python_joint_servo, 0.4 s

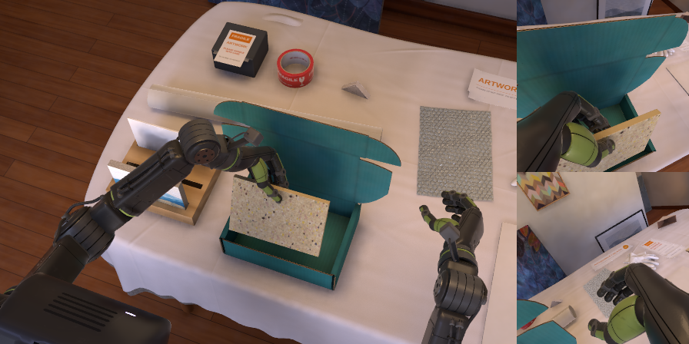R joints 20 31 9 101 43 -58 61, 601 -340 256, 58 67 -47, 76 -65 0, 34, tips 15 22 124, 21 71 125, 4 72 125, -12 73 122, -28 74 109. L joints 56 11 -41 86 53 -85 62, 541 -43 231, -30 -57 -76, -94 7 32, 6, tips 16 -33 124, 21 -55 126, 4 -54 125, -12 -51 122, -28 -50 110. Torso joints 421. Base. Camera -55 -309 1353, 47 24 -85, 36 -93 -7
right.servo_j([0.357, 0.541, 0.160, 1.771, 0.751, -1.008, 1.067])
right.gripper.move(0.034)
right.move_thumb(0.015, 0.022, 0.124)
right.move_index(0.021, 0.071, 0.125)
right.move_middle(0.004, 0.072, 0.125)
right.move_ring(-0.012, 0.073, 0.122)
right.move_little(-0.028, 0.074, 0.109)
left.servo_j([0.983, 0.198, -0.714, 1.495, 0.925, -1.476, 1.078])
left.gripper.move(0.006)
left.move_thumb(0.016, -0.033, 0.124)
left.move_index(0.021, -0.055, 0.126)
left.move_middle(0.004, -0.054, 0.125)
left.move_ring(-0.012, -0.051, 0.122)
left.move_little(-0.028, -0.050, 0.110)
torso.move(0.421)
base.move(0.000, 0.000, 0.000)

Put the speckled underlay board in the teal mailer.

right.servo_j([0.359, 0.541, 0.159, 1.770, 0.750, -1.008, 1.067])
right.gripper.move(0.035)
right.move_index(0.021, 0.072, 0.125)
right.move_ring(-0.012, 0.072, 0.122)
right.move_little(-0.028, 0.075, 0.109)
left.servo_j([1.000, 0.176, -0.742, 1.460, 0.927, -1.464, 1.103])
left.gripper.move(0.000)
left.move_thumb(0.015, -0.050, 0.118)
left.move_index(0.020, -0.043, 0.121)
left.move_middle(0.004, -0.052, 0.124)
left.move_ring(-0.012, -0.048, 0.121)
left.move_little(-0.028, -0.051, 0.109)
